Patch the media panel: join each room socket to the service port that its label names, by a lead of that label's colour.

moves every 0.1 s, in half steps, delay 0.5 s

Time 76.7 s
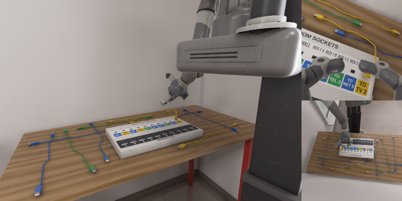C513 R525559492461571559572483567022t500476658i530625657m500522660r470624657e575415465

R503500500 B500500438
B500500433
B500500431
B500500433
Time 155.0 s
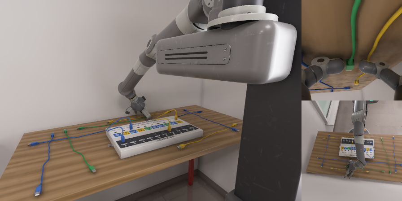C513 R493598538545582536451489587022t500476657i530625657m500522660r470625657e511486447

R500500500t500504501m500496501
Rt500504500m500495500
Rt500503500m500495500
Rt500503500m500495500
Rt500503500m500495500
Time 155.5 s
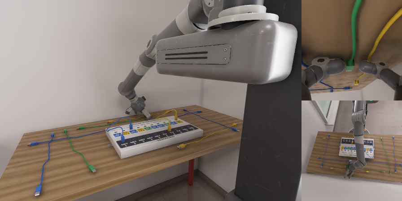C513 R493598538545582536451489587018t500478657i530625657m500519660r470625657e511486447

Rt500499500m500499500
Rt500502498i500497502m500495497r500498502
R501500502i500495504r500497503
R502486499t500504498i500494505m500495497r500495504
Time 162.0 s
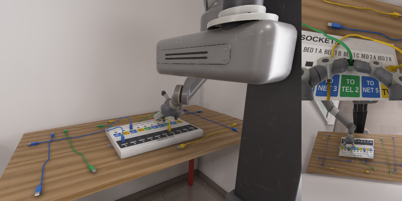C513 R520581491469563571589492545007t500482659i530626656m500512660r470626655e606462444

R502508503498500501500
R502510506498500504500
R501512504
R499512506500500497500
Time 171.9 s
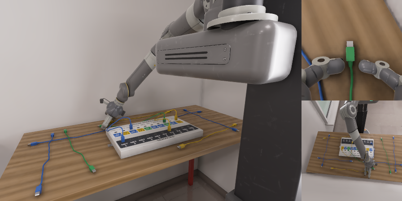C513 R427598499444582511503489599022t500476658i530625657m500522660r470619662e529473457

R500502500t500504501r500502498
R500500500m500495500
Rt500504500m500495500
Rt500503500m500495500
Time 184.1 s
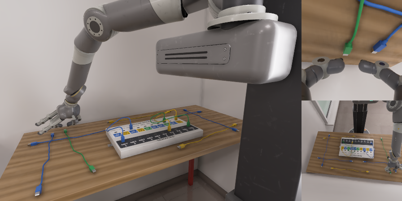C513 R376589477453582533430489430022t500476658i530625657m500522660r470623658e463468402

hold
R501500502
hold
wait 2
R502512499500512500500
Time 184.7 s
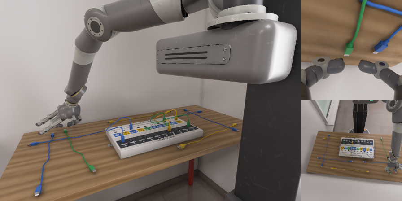C513 R377589478453582533430489430022t500476658i530625657m500522660r470623658e463468402

R500522497500524500500
R497524492500522500500
R495522494501516502500
R499522498
R500522497502502499500
R500520500
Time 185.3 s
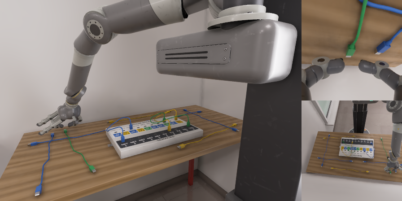C513 R377592478457582538423488438022t500476658i530625657m500522660r470623658e462473398

R500516500
R501508502
hold
hold
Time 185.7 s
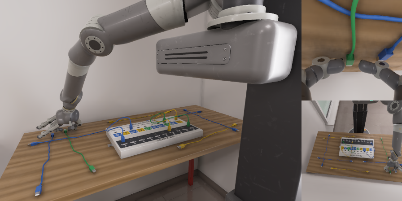C513 R377596477459582540419489442022t500476658i530625657m500522660r470623658e461481393

R500502500t500504501m500495500
R502500499
Rt500504500m500495500
R500500500t500504500m500495500
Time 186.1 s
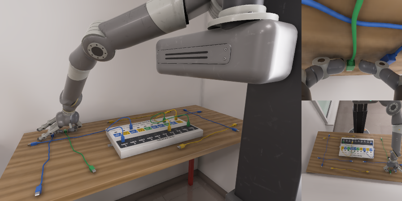C513 R376598477460582541419489442022t500477657i530625657m500522660r470623658e462484393

Rm500495500
Rt500503500m500495500
Rt500504500m500495500
Rt500499499m500499499
R500498500t500506496i500498502m500489493r500499500
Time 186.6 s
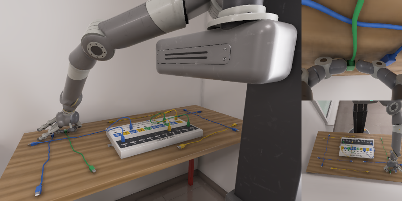C513 R377598477460582541419489442011t500481658i530625657m500515660r470623658e462483393

R501482502t500512492i500494505m500480486r500496504
R504458502498502501500t500511493i500492507m500482489r500492507
R515426504492508506500t500510495i500492506m500485492r500491507e486406498
R532402506484516509500t500510494i500492506r500491506e489374506
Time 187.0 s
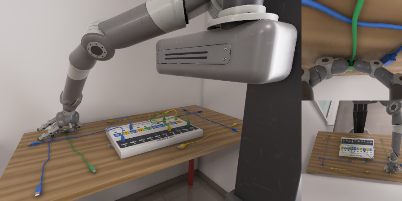C513 R377598477459582541419489442008t500482659i530625657m500513661r470623658e462483393

R554400512477526512500t500512493i500492506m500483490r500493505e504362519
R574412515470534517500t500514491i500492505m500479487r500494504e521366539
R590430513467542519500t500516490i500492505m500477485r500493504e537374550
R602442514463548520500t500518488i500493504m500474482r500495503e548388554
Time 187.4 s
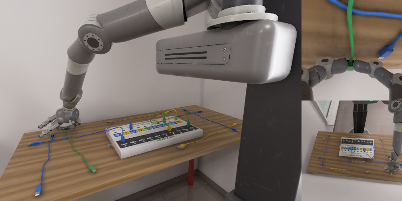C513 R379586478458582539418484446007t500482659i530616664m500512660r470614666e460472393

R611456512463552520500t500519488i500492504m500473481r500496502e551404549
R612468510465552521500t500519487i500493504r500496502e551422542
R609478506469552518500i500494503e547436533
R606484506472554516500i500495503r500496502e543446528
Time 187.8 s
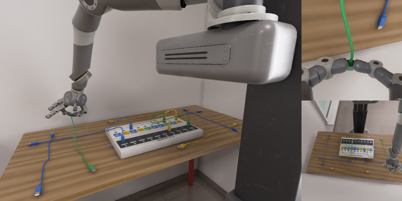C513 R392570480457584534411466470007t500482659i530607670m500512660r470607671e464442400

R607488503473556517500e538452521
R610492504474558519500i500497501r500497501e534460519
R608494502477560519500e530468513
R603498498480560520500r500497501e524474509
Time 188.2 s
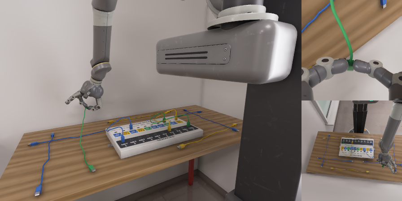C513 R418561483456585530416449521007t500482659i530599675m500512660r470601674e474424409

R599500496483560520500i500499500r500497501e516480505
R594500495485562521500
R591504495489562523500
R586508491492562523500
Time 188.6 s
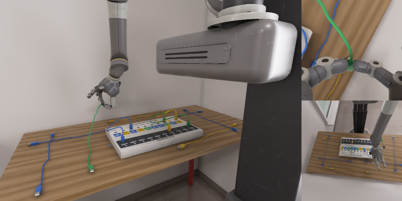C513 R439559483458584533439446559007t500482659i530595676m500512660r470598675e481415413

R579512489495560526500
R572514489499558528500e496520511
R566516488501558532500e491530514
R559518486505558534500e493538520
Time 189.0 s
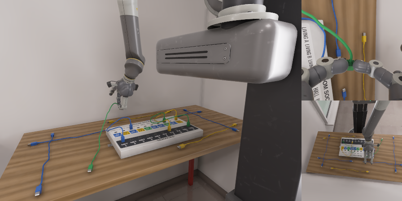C513 R460559482461581543483448583007t500482659i530594676m500512660r470595676e485412414

R552524486507556537500e491552529
R543530488510552537500
R532536489512548536500
R520540490513540535500
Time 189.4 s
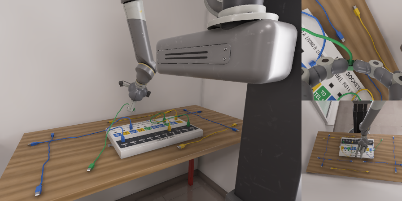C513 R478562480468573560539453579007t500482659i530594676m500512660r470595676e484416417

R512536493510528527500
R506530495507516517500
R502518499504508509500m500474483
Rt500516489i500498501m500479487r500497501
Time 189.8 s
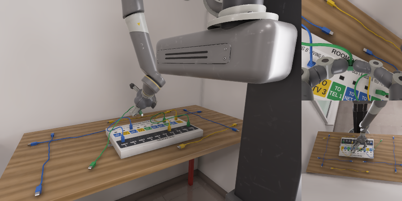C513 R487569477475560576577464553007t500482659i530594676m500512660r470595676e483429423

Rt500512491i500495502m500484491r500494503
Rt500510493i500496502m500488494r500496502
Ri500499500r500499501
Ri500502499m500487493r500502499
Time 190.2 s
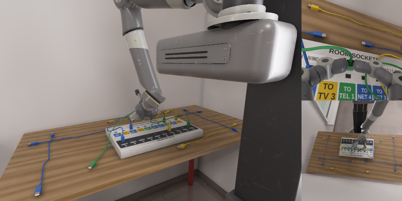C513 R488574477478554581586472542007t500482659i530594676m500512660r470595676e482441427

R499500498
hold
R499500498t500509494i500502499r500502499
hold
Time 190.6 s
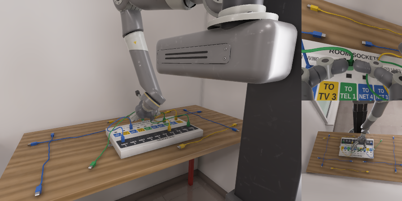C513 R488574477478554581586472543007t500482658i530591678m500513661r470591678e482441427

hold
Ri500504499r500504499
Ri500514493r500516492
Ri500517491r500517491
Ri500516490r500516490
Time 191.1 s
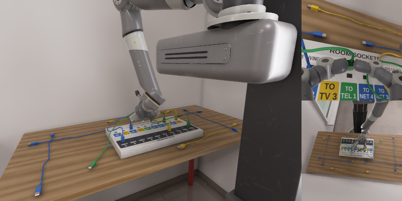C513 R488574476478554581586471543007t500482658i530594676m500513661r470594677e481441427

Ri500516489r500516489
Ri500515489r500515489
Ri500511491r500512490
Ri500507494
Rr500503497
hold
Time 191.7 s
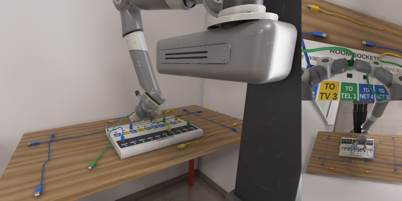C513 R488574476478554581586471543007t500482658i530611667m500513661r470612667e481441427

hold
R507510500498512491500
R512520499498522487500
R508522497497516490500
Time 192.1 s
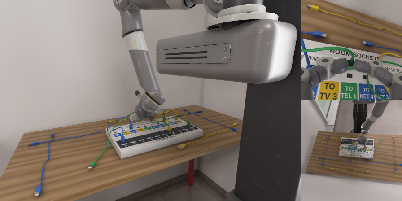C513 R488574476478554581586471543007t500482658i530623659m500513661r470624658e481441427

R506518498
R506514501
R503510500
R497506500
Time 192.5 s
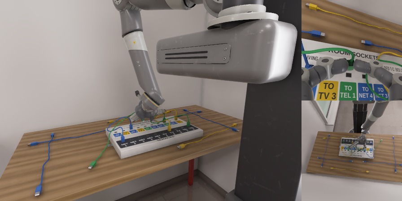C513 R489576476487555582587468536007t500482658i530625657m500513661r470624658e479441425

R497506500
R500504500499500506500
R503502500497500510500
R508502501494500519500
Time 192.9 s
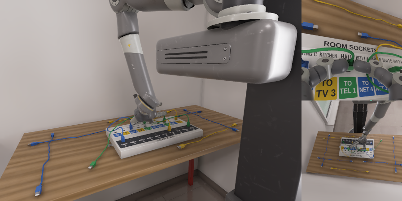C513 R490580476490556582588466534007t500482658i530625657m500513661r470624658e479444425

R511502502493500528500
R512504503491498529500
R512506503492498526500
R508504501495500516500
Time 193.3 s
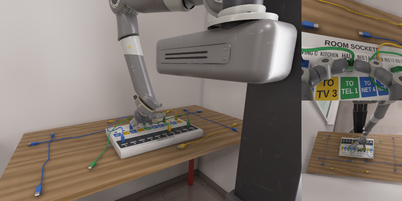C513 R490581476489557582589468534007t500482658i530625657m500513661r470624658e480445426

R503504500
hold
hold
R501504504500500503500
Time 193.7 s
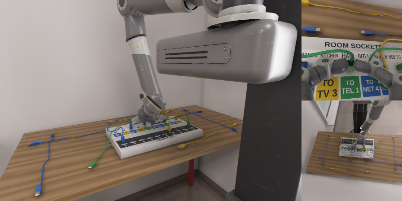C513 R492581477476558578593490536007t500482658i530625657m500513661r470624658e488445435

R501506504
R501508504
R499512506
R498514507
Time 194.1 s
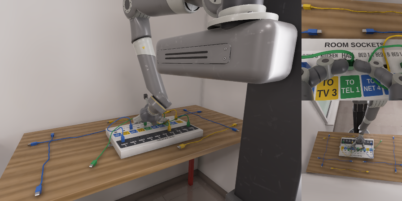C513 R493582477475558578593492536007t500483658i530625657m500513661r470624658e489446436

R496514505i500502498r500503497
R498516504e491516494
R500520503e493518498
hold
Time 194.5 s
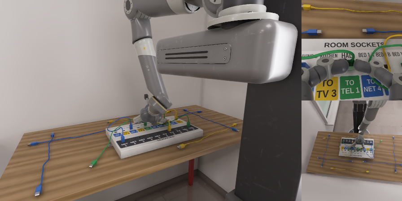C513 R493583477474558578593494536007t500483658i530625657m500513661r470624658e490447437

R499512506499500498500r500503497
hold
hold
R500506500t500497501i500500499m500505500r500501499
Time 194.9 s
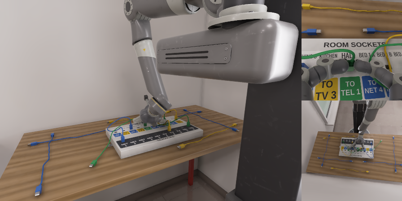C513 R492584478474557578593494536008t500483657i530625657m500514660r470624657e489449436

R500502497t500492502m500510500
R500500497t500491502i500501499m500512500
R499496498t500493501i500504496
R499482496t500498500i500505495m500502500
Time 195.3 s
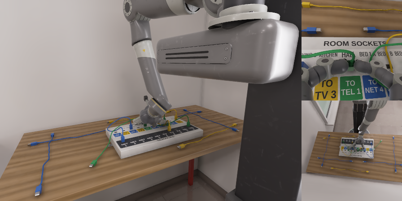C513 R492584478474558577593493536008t500482657i530625657m500514660r470625657e489449436

R497462490500494497500t500501499i500504497m500498500
R482436476500476493500i500502498
R464420462498458487500e494414465
R447428452496446485500e491414457
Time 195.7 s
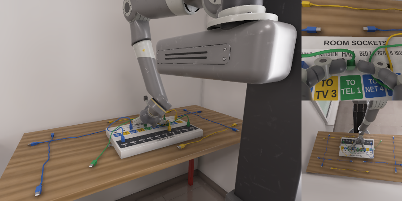C513 R492584477475558577593493536023t500476659i530622659m500523660r470624658e489448436

R434448447498438487500e490432460
R428466444499434488500e489452466
R428476439500432490500e488466467
R431484434498432491500e486476468
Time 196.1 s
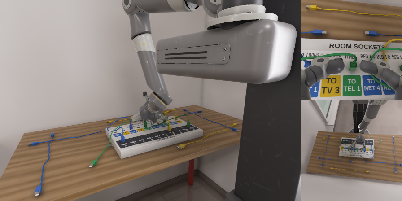C513 R489574473468560574588490547023t500476658i530625657m500522660r470624658e488434432

R435492429500432493500e483484470
R436498428500432493500e480492470
R441502427498432494500e476498468
R445506426499432496500e472506469
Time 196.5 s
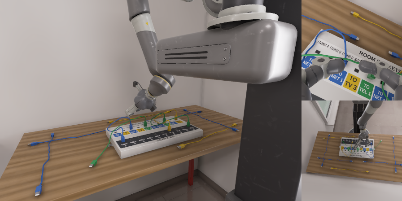C513 R474563461444565552555483581022t500476658i530625657m500522660r470624658e486423423

R451510427501432494500e469512465
R458516427502432493500e467516462
R462520426502434493500e465522459
R468526429501434492500e459530455
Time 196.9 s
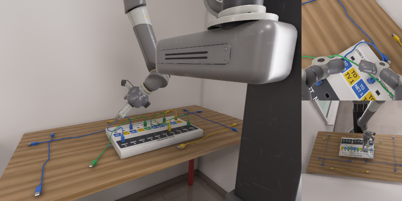C513 R459562442429569514501481598022t500476658i530625657m500522660r470624658e481420416

R472534431503434490500e459536451
R478546437504434489500e458546449
R483558443505436486500e458560449
R489570456505444486500e461570454
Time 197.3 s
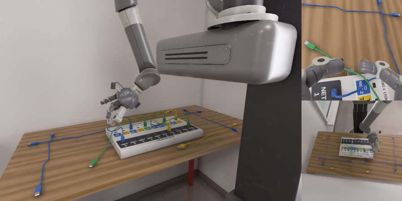C513 R449565425434572480452480586022t500476658i530625657m500522660r470624658e474423408

R495576469506454488500e467578462
R498560484505470494500
R498538494505484496500
R499518498
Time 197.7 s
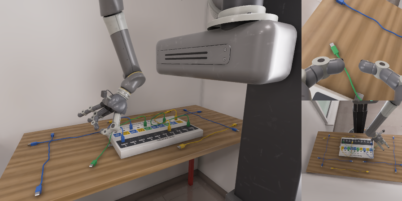C513 R445575410458578454415484551022t500476658i530625657m500522660r470624658e465434397

R500504500
R502500499500500500500
hold
R500502500
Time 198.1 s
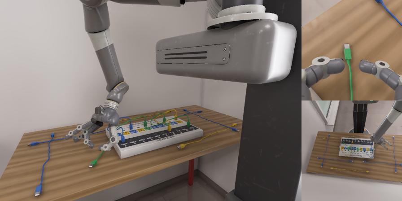C513 R444588406475581448405488528022t500476658i530625657m500522660r470624658e460447391

R498510497500498500500
R497518492500496500500
R497522492500496500500
R496522495
R499522498500498500500
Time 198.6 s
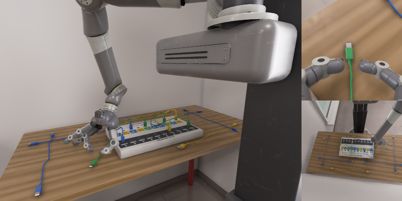C513 R444589406476582448404489527022t500476658i530625657m500522660r470624658e460447391

R500522500
R503520500
R500516500
R498508501
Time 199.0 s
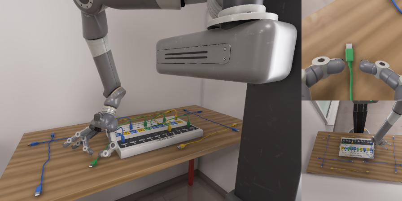C513 R443594404477582447404489524022t500476658i530625657m500522660r470624658e459451391

hold
hold
R500500500t500502501m500496500r500501499
Rt500503501m500495500
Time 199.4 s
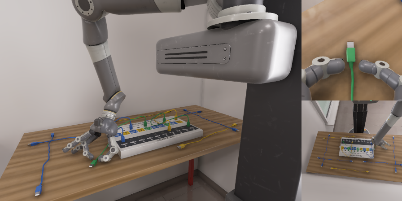C513 R443598404478582447403489523022t500476657i530625657m500522660r470624658e459455392

Rm500495500
Rt500504500m500495500
Rm500495500
R500500500t500504500m500495500
Rt500504500m500495500
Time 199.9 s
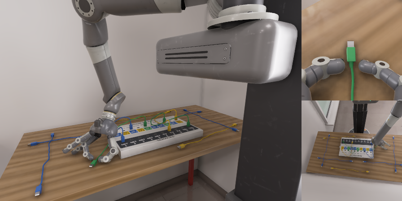C513 R443598404478582447403489524020t500477657i530625657m500520660r470623658e459455392

Rt500504500m500495500
R500496500t500502498i500499501m500494497r500501499
R500482500t500509494i500493506m500484489r500498502e498486491
R501462502t500514490m500476482r500494505e500466490
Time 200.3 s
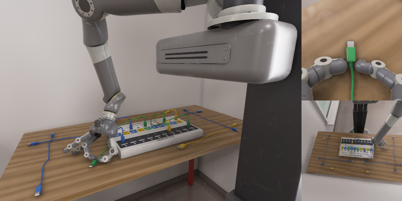C513 R443598404478582447403489524009t500481658i530625657m500514660r470623659e459455392

R509428506502500503500t500512492i500493506m500481487r500490508e504438489
R524402512503500508500t500508495i500492506m500487492r500490508e510414487
R545396524507498512500t500509494i500492506m500486492r500492505
R566406538510498517500t500511493i500492506m500483490r500496503
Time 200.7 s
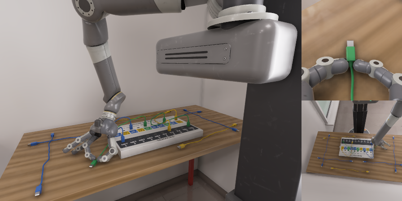C513 R443596404478582447403489524007t500482658i530623658m500512661r470622660e459454391

R585426551514498519500t500512492i500492505m500481488r500497502e527436523
R597444557519496519500t500514491i500492505m500478486r500495503e525460531
R602460561521496519500t500516489i500493504m500476483r500499501e524474539
R606472563526496518500t500517488i500493504m500474481e526486548
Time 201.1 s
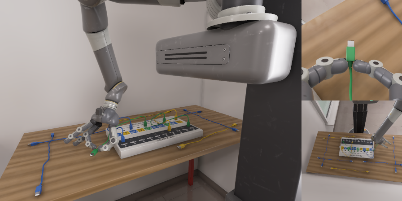C513 R447580406474582450404484523007t500482659i530615665m500512660r470612668e461437389

R609482564529496516500e525498554
R609488564531498515500t500519488i500495502m500472481e524510559
R608492562532498513500t500519487e526520565
R608494562537498513500i500497501e531524572
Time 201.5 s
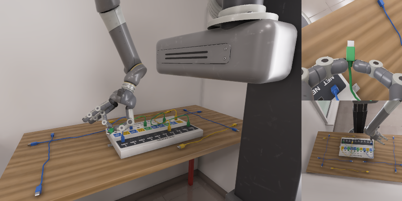C513 R465565418463584460407467518007t500482659i530606671m500512660r470604673e467426396

R608498562540498510500i500496501e540530577
R608502562543498508500e548536582
R608504562546498506500e557542584
R607508560549498506500e571544592
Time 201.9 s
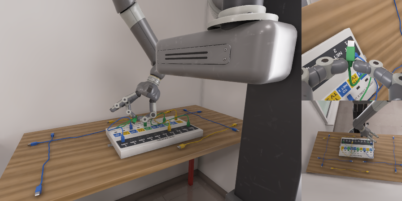C513 R489561432452585478412453507007t500482659i530599675m500512660r470606672e473427409

R603512558554500505500e587550595
R602518557557502503500e605552594
R595524551562502499500e617562588
R586532549563504498500e618582575
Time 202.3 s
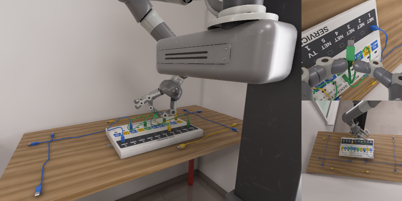C513 R516561448445583508416447487007t500482659i530594676m500512660r470606671e484435427

R567540537559504496500e610586558
R545544524551504495500
R524540512535504497500
R508530504522504499500e567528517
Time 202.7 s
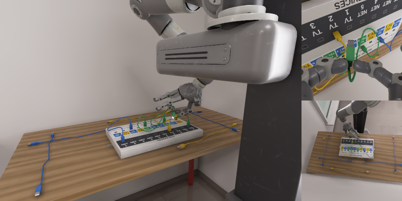C513 R538564461444572541418455465007t500482659i530594676m500512660r470606671e506447448

R500516500
R500504500503502500500
R499500498500500500500t500519487i500500501m500474483r500501499
Rt500516490i500497502m500479487r500499500
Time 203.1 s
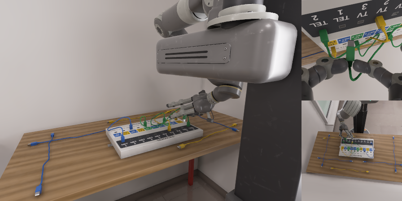C513 R549572468447555565415472455007t500482659i530594676m500512660r470606671e528463457

Rt500514491i500506497m500482489r500506496
Ri500517491r500507496
Ri500517491r500507496
Ri500516490m500481489r500507495
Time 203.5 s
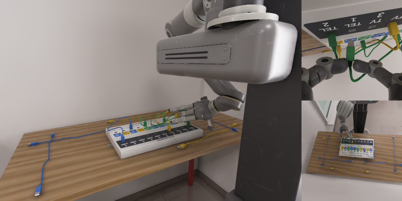C513 R549575468448550569415476454007t500482659i530594676m500512660r470606671e533465458

Ri500516489r500508494
Ri500515489r500506495
Ri500511491r500506495
Rm500481488r500506495
